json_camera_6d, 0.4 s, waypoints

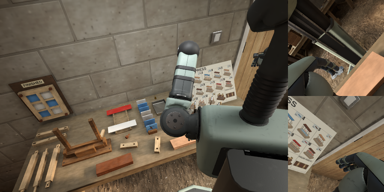R 642 -154 822, 12 78 61, 23 -62 75, 81, tips 13 -10 103, 18 89 104, 3 90 105, -11 90 102. L 248 217 829, 11 79 60, -25 -57 78, 64, tips 12 -1 105, 20 -77 106, 5 -78 105, -9 -34 56. Base. Camera 779, -12 -79 -61
{"right": {"position": [0.642, -0.154, 0.822], "rotation": [-0.966, -0.051, 0.254, 0.229, -0.620, 0.750], "gripper": 0.081, "thumb": [0.013, -0.010, 0.103], "index": [0.018, 0.089, 0.104], "middle": [0.003, 0.090, 0.105], "ring": [-0.011, 0.090, 0.102]}, "left": {"position": [0.248, 0.217, 0.829], "rotation": [-0.961, 0.243, -0.135, -0.253, -0.565, 0.785], "gripper": 0.064, "thumb": [0.012, -0.001, 0.105], "index": [0.020, -0.077, 0.106], "middle": [0.005, -0.078, 0.105], "ring": [-0.009, -0.034, 0.056]}, "base": [0.000, 0.000, 0.000]}

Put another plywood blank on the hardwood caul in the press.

{"right": {"position": [0.642, -0.153, 0.822], "rotation": [-0.966, -0.050, 0.255, 0.230, -0.620, 0.750], "gripper": 0.081, "thumb": [0.013, -0.010, 0.103], "index": [0.018, 0.089, 0.104], "middle": [0.003, 0.090, 0.105], "ring": [-0.011, 0.090, 0.102]}, "left": {"position": [0.259, 0.257, 0.862], "rotation": [-0.958, 0.253, -0.137, -0.261, -0.562, 0.785], "gripper": 0.065, "thumb": [0.012, -0.001, 0.105], "index": [0.020, -0.078, 0.106], "middle": [0.005, -0.078, 0.105], "ring": [-0.009, -0.034, 0.056]}, "base": [0.000, 0.000, 0.000]}
